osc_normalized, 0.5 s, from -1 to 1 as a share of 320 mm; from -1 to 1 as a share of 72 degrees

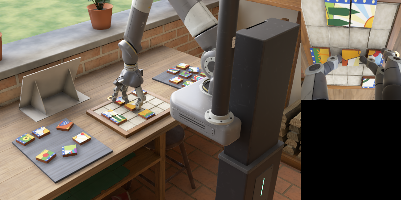R 519 36 43, 1 0 -100, 100 3 1, 52, tips 0 -39 176, 30 96 176, 0 37 178, -30 95 176. Base. Camera -649 971 906, 65 -58 -49, -67 -74 -2

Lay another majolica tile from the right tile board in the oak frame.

[0.057, 0.004, 0.018, 0.003, -0.108, 0.002, 0.24, 0.000, -0.008, 0.001, 0.000, 0.053, -0.028, 0.000, 0.010, 0.001, 0.000, 0.057, -0.032, 0.000, 0.000, 0.000]
